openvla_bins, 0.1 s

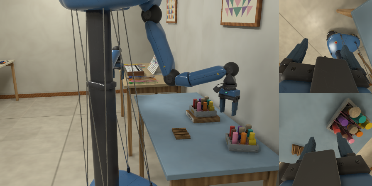R 464 97 1358, 2 96 27, 59 20 -78, 60. L -183 -131 2166, 1 96 27, 79 16 -59, 94. Base. Camera 625, -1 -96 -27

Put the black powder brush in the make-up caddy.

111 126 136 128 128 128 164 128 128 128 128 128 128 255 128 128 128
